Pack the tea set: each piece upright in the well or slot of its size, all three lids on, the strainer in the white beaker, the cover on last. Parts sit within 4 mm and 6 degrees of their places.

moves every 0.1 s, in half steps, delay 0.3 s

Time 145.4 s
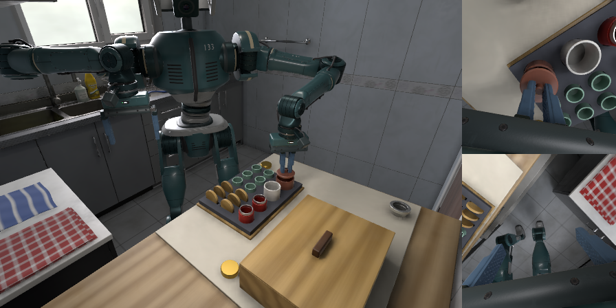C528 R432572411500600501403500476110e358519425 L542610424501600499400501495013e588541482

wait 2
L500504500502500500500
L500506500
L500510500
L500510500
L500510500
L500508500
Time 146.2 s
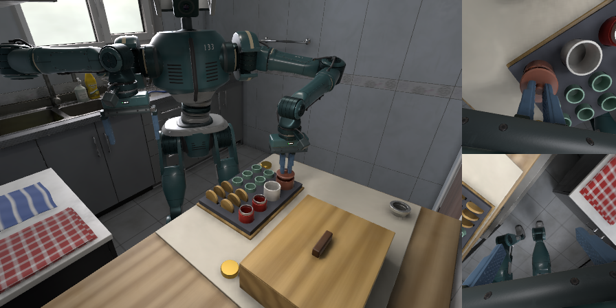C528 R432572411500600501403500476110e358519425 L542611424501600500400501495013e588542482

L500508500
L500506500
L500504500
hold
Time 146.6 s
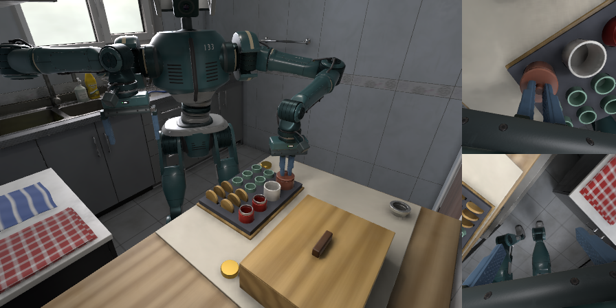C528 R432572411500600501403500476110e358519425 L542613424501600500400501495013e588542482

hold
L500500500500500500511
hold
hold
